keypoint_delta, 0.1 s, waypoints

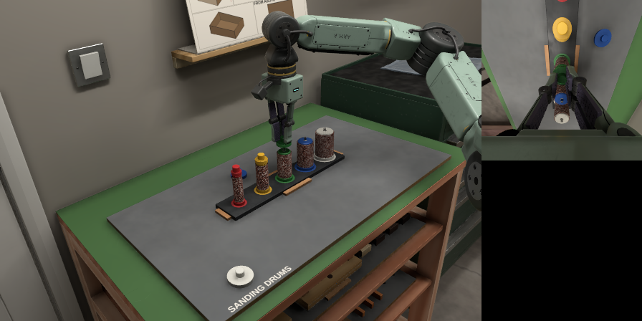R 72 431 905, 0 100 0, -65 0 76, 14. Base. Camera 579, -4 48 88, 100 7 0

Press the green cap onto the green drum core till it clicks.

R500503501496500504504500496 B500500500
